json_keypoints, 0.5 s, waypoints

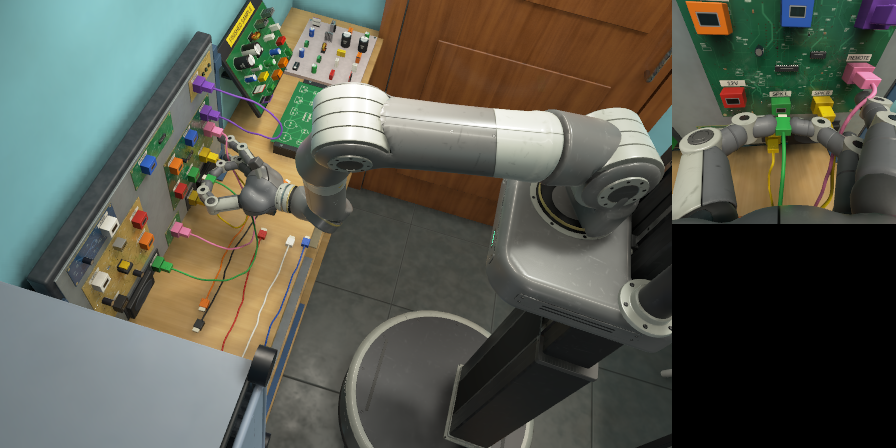R 731 -8 983, 98 -5 -20, -6 -100 -2, 11, tips 0 -19 157, 30 95 176, 0 15 159, -30 95 176. Base. Camera 342 651 1946, 8 -56 -83, -95 -31 11
{"arm": {"points": [613.2, -1.1, 1007.4, 731.4, 8.0, 983.4, 729.6, -23.0, 982.8], "thumb": [0.0, -19.4, 157.3], "index": [30.3, 94.8, 175.6], "middle": [0.0, 15.0, 159.3], "ring": [-30.3, 94.8, 176.0]}, "base": [0.0, 0.0, 0.000]}

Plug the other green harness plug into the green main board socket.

{"arm": {"points": [625.2, -0.9, 1011.3, 741.9, 3.3, 981.9, 740.7, -16.7, 981.5], "thumb": [0.0, 1.2, 143.3], "index": [30.3, 94.1, 176.0], "middle": [0.0, -18.0, 136.2], "ring": [-30.3, 94.6, 176.1]}, "base": [0.1, 0.0, 0.000]}
